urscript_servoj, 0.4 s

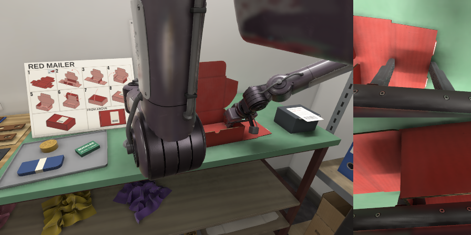R joints 36 39 -90 92 -3 -52 90, 470 -114 18, 57 2 -82, -3 100 0, 3. L joints -4 1 6 88 -28 -80 25, 437 221 16, 7 -6 -100, -5 100 -7, 64. Torso joints 928. Base. Camera -144 271 434, 85 -21 -48, -24 -97 0
servoj([0.6269, 0.6728, -1.5624, 1.6011, -0.0452, -0.9046, 1.5775]) # right
rq_move(249) # right
servoj([-0.0647, 0.0105, 0.1044, 1.5411, -0.4820, -1.3885, 0.4301]) # left
rq_move(106) # left
set_torso([0.928])
set_base([0.000, 0.000, 0.0000])

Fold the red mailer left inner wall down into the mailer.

servoj([0.6237, 0.6584, -1.5916, 1.5738, -0.0076, -0.8964, 1.5671]) # right
rq_move(255) # right
servoj([-0.0651, -0.0237, 0.1224, 1.5790, -0.5001, -1.4282, 0.4263]) # left
rq_move(112) # left
set_base([0.000, 0.000, 0.0001])
